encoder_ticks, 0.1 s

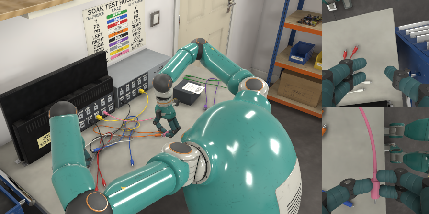R joints 112 46 -76 125 107 -83 -79, 302 -26 963, -12 1 -99, -99 -1 12, 5, tips 0 -12 128, 12 9 130, -12 11 131. L joints 104 119 -69 125 114 -89 -71, 343 394 1069, 12 -4 -99, 25 97 -1, 26, tips 0 22 146, 12 -21 147, -12 -21 147. Torso joints 442. Base. Camera -293 750 1785, 52 -64 -57, -77 -63 1
3328,2573,1181,3466,3262,1108,1155,5,0,-12,128,12,9,130,-12,11,131,3237,3398,1267,3473,3344,1031,1240,26,0,22,146,12,-21,147,-12,-21,147,442,0,0,2048

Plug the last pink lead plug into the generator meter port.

3324,2577,1180,3461,3261,1108,1145,0,0,-2,122,12,0,125,-12,1,125,3236,3387,1267,3468,3341,1029,1245,26,0,22,146,12,-21,147,-12,-22,147,442,5,-2,2048
